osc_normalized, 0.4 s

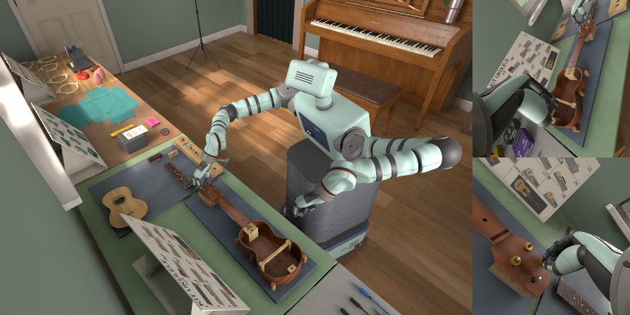R 679 -36 86, 2 1 -100, 97 23 2, 0, tips 12 34 103, 20 45 105, 5 45 103. L 469 355 203, 0 0 -100, -94 35 0, 0, tips 18 -37 68, 15 -41 105, 5 -37 62. Base. Camera 885 831 1003, -29 -69 -66, -90 44 -7

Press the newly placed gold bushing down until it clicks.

[0.000, -0.015, 0.049, 0.000, 0.000, 0.000, 1.00, 0.000, 0.000, 0.000, 0.000, 0.000, 0.000, -0.003, -0.006, -0.002, 0.002, 0.001, -0.002, 0.000, 0.000, 0.000, 1.00, 0.000, 0.000, 0.000, 0.000, 0.000, 0.000, 0.000, 0.000, 0.000, 0.000, 0.000, 0.000]
